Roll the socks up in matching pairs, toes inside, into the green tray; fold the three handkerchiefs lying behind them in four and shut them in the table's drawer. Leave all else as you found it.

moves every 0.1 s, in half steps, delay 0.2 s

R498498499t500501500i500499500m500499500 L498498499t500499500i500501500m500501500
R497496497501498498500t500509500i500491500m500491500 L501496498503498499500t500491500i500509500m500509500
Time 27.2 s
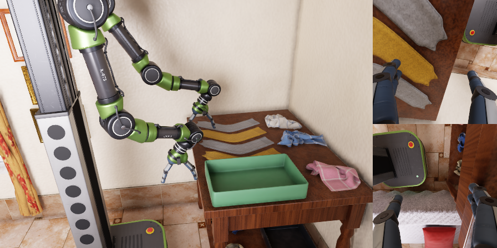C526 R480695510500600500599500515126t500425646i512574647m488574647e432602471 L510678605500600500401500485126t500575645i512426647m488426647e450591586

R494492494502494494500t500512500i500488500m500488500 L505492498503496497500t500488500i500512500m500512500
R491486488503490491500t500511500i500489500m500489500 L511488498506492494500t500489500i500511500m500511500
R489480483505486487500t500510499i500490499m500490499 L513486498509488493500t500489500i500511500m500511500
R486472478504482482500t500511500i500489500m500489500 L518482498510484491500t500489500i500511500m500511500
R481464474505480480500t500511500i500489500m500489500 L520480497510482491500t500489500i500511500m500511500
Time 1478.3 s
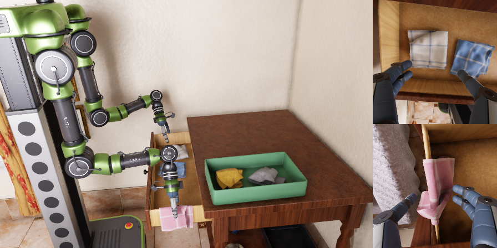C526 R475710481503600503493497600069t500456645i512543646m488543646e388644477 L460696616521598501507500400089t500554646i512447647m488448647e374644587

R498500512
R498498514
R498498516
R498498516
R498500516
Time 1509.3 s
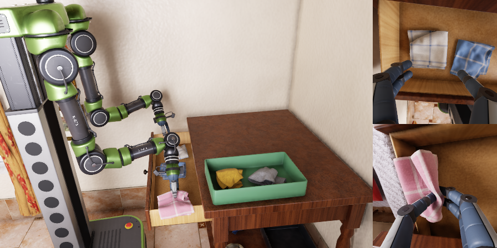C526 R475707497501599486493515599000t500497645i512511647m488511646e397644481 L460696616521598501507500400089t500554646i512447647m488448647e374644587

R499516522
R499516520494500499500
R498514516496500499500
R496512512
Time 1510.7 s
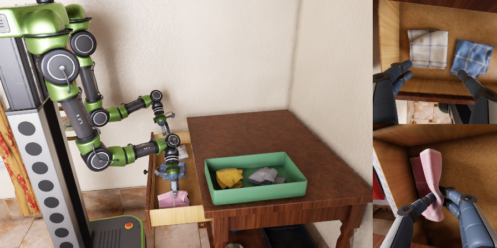C526 R474712503502598479493521598000t500498645i512511647m488511646e402643485 L460696616521598501507500400089t500554646i512447647m488448647e374644587

R497510520494500499500
R496512524494500499500
R498514528494500499500
R497514530494500499500
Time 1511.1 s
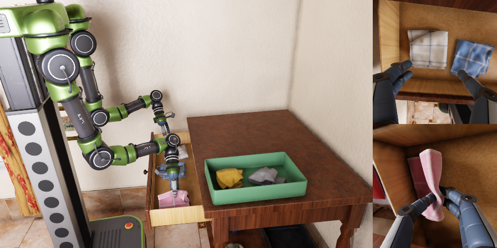C526 R474713505502597477493523597000t500498645i512511647m488511646e403643487 L460696616521598501507500400089t500554646i512447647m488448647e374644587

R497516530494500501500
R497514530494500501500
R496516528494500501500
R496516528494500499500
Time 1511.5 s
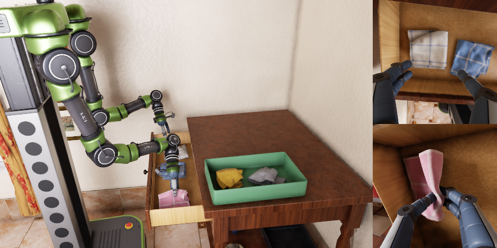C526 R474715510502596474493527596000t500498645i512511647m488511646e406642490 L460696616521598501507500400089t500554646i512447647m488448647e374644587

R496516528494500499500
R498516528494500499500
R497516530494500499500
R497516530494500499500
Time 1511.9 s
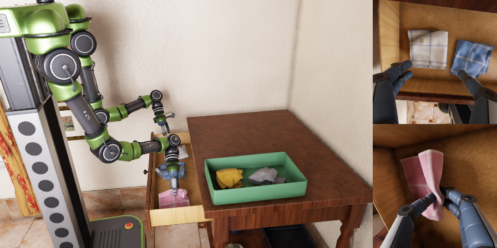C526 R473718514502595470493530595000t500498645i512511647m488511646e410641494 L460696616521598501507500400089t500554646i512447647m488448647e374644587

R497514530494500499500
R497514530
R496514528496500499500
R496514528496500499500
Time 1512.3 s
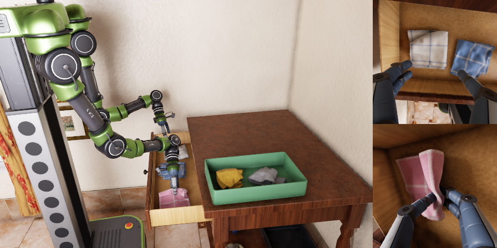C526 R473720519502594467493533594000t500498645i512511647m488511646e413639500 L460696616521598501507500400089t500554646i512447647m488448647e374644587

R496514528496500499500
R497512530496500499500
R498512526
R496510524498500500500
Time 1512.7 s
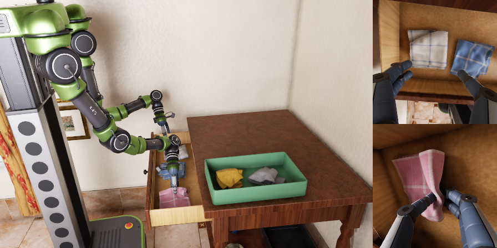C526 R473723523503593464493536593000t500498645i512511647m488511646e417636505 L460696616521598501507500400089t500554646i512447647m488448647e374644587

R497508520498500500500
R496504514
R497502508
hold
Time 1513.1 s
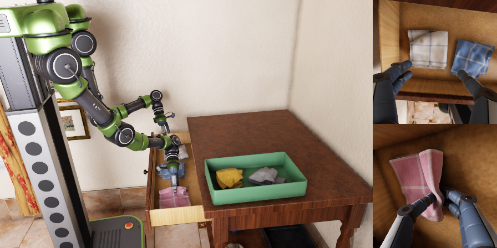C526 R473725527503593463493537592000t500498645i512511647m488511646e421632511 L460696616521598501507500400089t500554646i512447647m488448647e374644587

hold
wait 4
R500500498
hold
hold
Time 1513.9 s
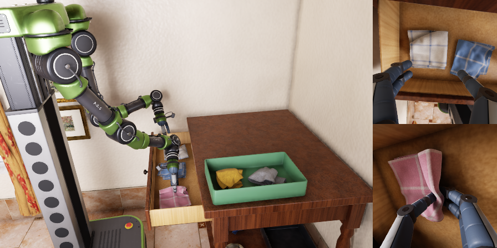C526 R472725528503593462493538592000t500498645i512511647m488511646e422631513 L460696616521598501507500400089t500554646i512447647m488448647e374644587

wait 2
R499500504504500501500t500507497
R498500510508500499500t500503498i500495498m500496499
R498500512510500500500t500494500i500499500m500500499
R498500512512500500500t500491500i500500499m500501500
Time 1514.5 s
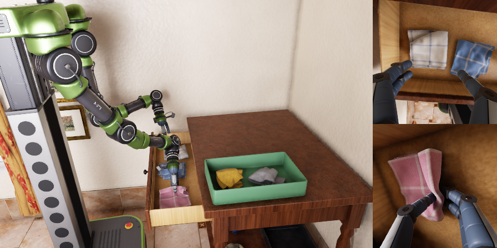C526 R473725528503593462493538592000t500498645i512511647m488511646e422631513 L460696616521598501507500400089t500554646i512447647m488448647e374644587

R498500512512500502500t500485500i500506500m500506500
R498500512512500502500t500492501i500503500m500503501
R497500510512500502500t500491501i500508501m500507501
R498500510512500500500i500505500
